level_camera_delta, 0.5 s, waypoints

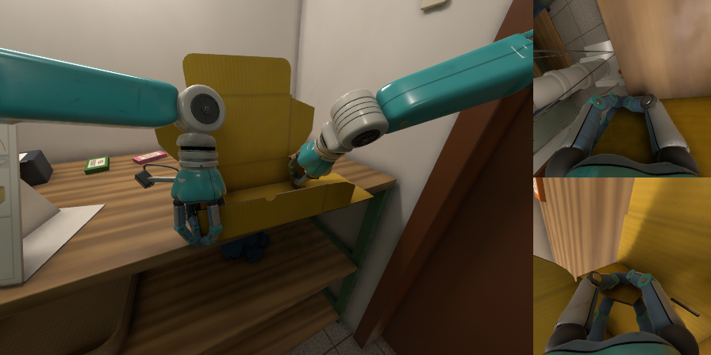R 85 212 418, -28 76 59, -29 52 -81, 3, tips 0 -7 121, 6 0 122, 0 10 123, -7 0 122. L -115 241 227, -3 95 -31, -76 18 62, 4, tips 0 5 120, 5 0 120, 0 -12 116, -17 0 116. Base. Head -16 28. Camera 1103, 0 46 89, 100 0 0

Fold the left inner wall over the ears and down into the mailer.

R502515497497499498497t500520486i471495475m500470475r530500475 L500490500491498497496t500490493i484500488m500499500r495500503 B500500500
